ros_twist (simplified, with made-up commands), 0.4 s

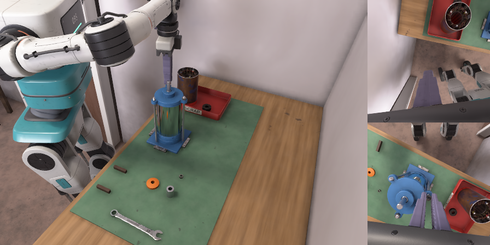R 445 -52 237, 0 0 -100, 16 99 0, 12. L 392 274 302, 0 0 -100, -12 -99 0, 0. Base. Camera 471 -867 737, 3 76 -65, 100 -2 2

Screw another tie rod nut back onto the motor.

right_twist: {linear: {x: 0.000, y: 0.000, z: -0.020}, angular: {x: 0.00, y: 0.00, z: 0.00}}
right_gripper: {position: 0.000}
left_twist: {linear: {x: 0.000, y: 0.000, z: 0.000}, angular: {x: 0.00, y: 0.00, z: 0.00}}
left_gripper: {position: 0.000}
cmd_vel: {linear: {x: 0.000, y: 0.000}, angular: {z: 0.000}}
